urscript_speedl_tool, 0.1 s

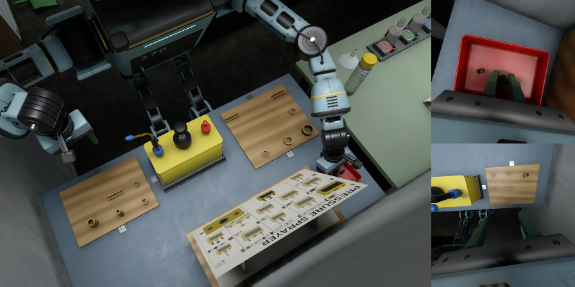R -359 780 331, 1 100 2, -78 2 -63, 64. L 422 1120 357, 23 91 -34, -83 0 -56, 24. Base. Camera 1141, 0 92 40, 100 0 0

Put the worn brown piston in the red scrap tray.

speedl(in_tool([0.000, 0.000, 0.000, 0.00, 0.00, 0.00]), a=5) # right
rq_move(107) # right
speedl(in_tool([0.004, -0.004, -0.004, 0.00, 0.00, 0.00]), a=5) # left
rq_move(214) # left
set_base([0.000, 0.000, 0.00])
